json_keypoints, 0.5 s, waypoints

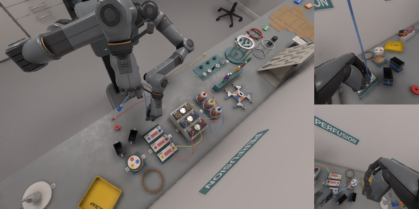R 578 -77 1341, 1 0 -100, 96 -26 1, 0, tips 17 36 108, 24 49 109, 6 44 65, -13 42 58. L 566 -23 970, -5 -41 -91, -99 14 -1, 0, tips 14 -38 121, 24 -57 126, 6 -44 120, -13 -40 61. Base. Camera 809 -144 1780, -33 23 -92, 47 88 6
{"right": {"points": [577.0, -76.7, 1460.5, 568.8, -74.1, 1340.4, 588.1, -79.4, 1340.7], "thumb": [17.3, 36.4, 107.8], "index": [24.1, 49.1, 109.3], "middle": [5.6, 44.0, 65.0], "ring": [-13.5, 42.1, 58.0]}, "left": {"points": [572.2, 26.9, 1079.3, 556.3, -21.2, 970.0, 576.1, -24.0, 970.2], "thumb": [14.2, -38.4, 121.4], "index": [24.4, -57.2, 126.0], "middle": [5.6, -44.5, 119.9], "ring": [-13.3, -40.5, 60.6]}, "base": [0.0, 0.0, 0.000]}

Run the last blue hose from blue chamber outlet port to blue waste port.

{"right": {"points": [576.5, -80.4, 1453.3, 568.7, -74.6, 1333.3, 587.9, -79.9, 1333.4], "thumb": [18.1, 40.0, 106.0], "index": [24.1, 44.3, 106.3], "middle": [5.6, 44.0, 64.9], "ring": [-13.2, 41.3, 58.5]}, "left": {"points": [572.0, 29.2, 1089.1, 556.4, -19.0, 979.8, 576.2, -21.7, 980.1], "thumb": [25.4, -82.4, 94.5], "index": [21.4, -20.3, 106.2], "middle": [5.6, -28.9, 109.8], "ring": [-13.3, -41.5, 57.6]}, "base": [-0.1, 0.0, 0.000]}
